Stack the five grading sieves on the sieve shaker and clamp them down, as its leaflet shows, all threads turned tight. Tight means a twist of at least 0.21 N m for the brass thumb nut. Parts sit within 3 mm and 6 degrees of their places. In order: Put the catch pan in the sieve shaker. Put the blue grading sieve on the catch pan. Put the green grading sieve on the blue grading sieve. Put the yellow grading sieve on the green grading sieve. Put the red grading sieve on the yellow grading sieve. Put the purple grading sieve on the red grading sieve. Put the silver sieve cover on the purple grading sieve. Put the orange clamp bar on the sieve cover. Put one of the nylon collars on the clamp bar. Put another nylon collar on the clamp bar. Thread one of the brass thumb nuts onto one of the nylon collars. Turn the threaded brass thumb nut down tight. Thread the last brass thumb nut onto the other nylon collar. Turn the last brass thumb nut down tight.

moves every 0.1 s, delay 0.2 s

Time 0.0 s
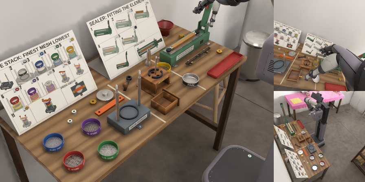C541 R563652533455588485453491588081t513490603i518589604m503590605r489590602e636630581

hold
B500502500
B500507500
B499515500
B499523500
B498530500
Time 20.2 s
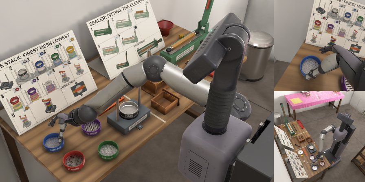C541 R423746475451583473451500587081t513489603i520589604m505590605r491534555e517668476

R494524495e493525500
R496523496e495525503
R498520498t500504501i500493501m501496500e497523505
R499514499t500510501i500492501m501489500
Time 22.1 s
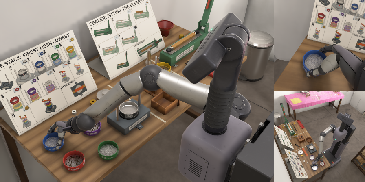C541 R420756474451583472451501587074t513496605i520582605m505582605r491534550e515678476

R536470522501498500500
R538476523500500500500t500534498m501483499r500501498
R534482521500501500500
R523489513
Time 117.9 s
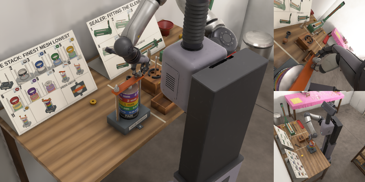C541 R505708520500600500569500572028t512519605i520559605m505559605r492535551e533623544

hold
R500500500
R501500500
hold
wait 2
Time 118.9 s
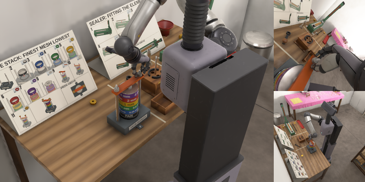C541 R505706521500600500569500572028t512519605i520559605m505560605r492534555e534623544

R472477507501471500500
R457485511501463500500
R445498514501458500500
R441511515500456499500
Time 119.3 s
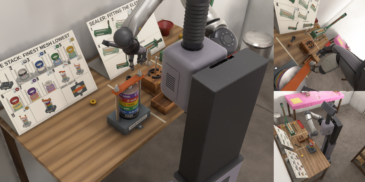C541 R500698522500600500554501584037t512514605i520564605m505564605r492534555e537619544

R442526515500455500500
R445538514500455500500
R451549512501455501500
R455557511501455501500
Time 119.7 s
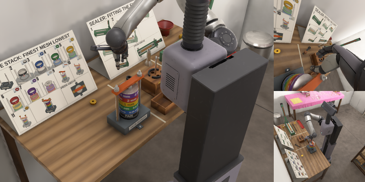C541 R485700526500600499517501599038t512514605i520564605m505565605r492534555e534622543

R459563510500454501500
R463567509500454501500
R465569509500454501500
R467569508500454501500
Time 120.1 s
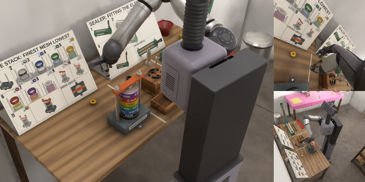C541 R468718530501600500464500593038t512514605i520564605m505565605r492534555e528631545

R469568507500455500500e491546508
R472564506500457500500e492547506
R478554505500463500500
R485542504500470501500
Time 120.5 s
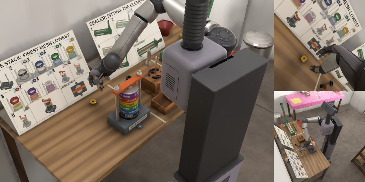C541 R458739533501600500425501567038t512514605i520564605m505565605r492534555e524643548

R492526502500480501500
R497514500
hold
R500502499
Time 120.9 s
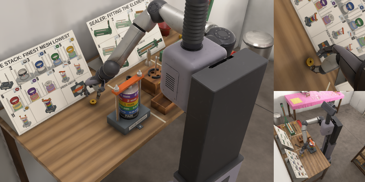C541 R453751535500600500409500541038t512514605i520564605m505565605r492534555e523654549

hold
hold
R500508499
R500516499
R500522499
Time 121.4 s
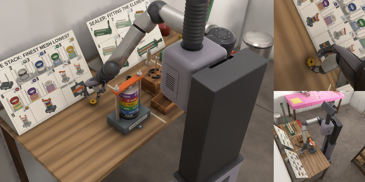C541 R453752535500600500408500539038t512514605i520564605m505565605r492534555e523655549

R500521499t500505500i500496500m500496500
R500516499t500506500i500495500m500495500
Rm500495500
R500504499t500505500i500495500m500495500
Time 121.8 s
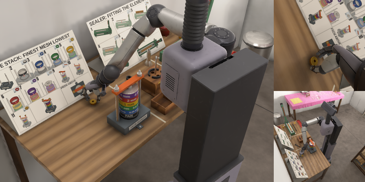C541 R453757535500600500408500539036t512515605i520563605m505564605r492534555e522660548

Rt500501500i499500500m500499500
Rt501505499i499498500m500498499r500500499
Rt501511497i499496499m500496498r500500498
Rt501514497i499493499m500494498r500500497
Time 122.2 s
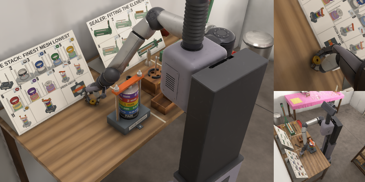C541 R453760535500600500408500539026t512520605i520559605m505558606r492534555e522662548

Rt501512497
Rt501513497i499492498m500493498r500500498
Rr500500498
R500498499r500500498
R500490499r500500498
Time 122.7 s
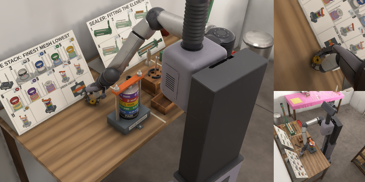C541 R452760535500600500408500539023t513522604i520558605m505557605r492534552e522662548

R501479498
R504466495500501500500t500513496r500501498
R508455489e509462505
R513444482e512454504
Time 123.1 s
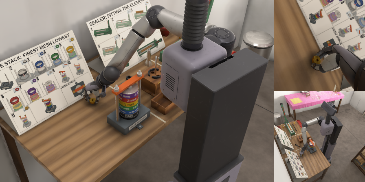C541 R453757534500600500408500539023t513522604i520557605m505557605r492534550e522660548

R517437476r500501499
R520433472
R523432469
R525432468
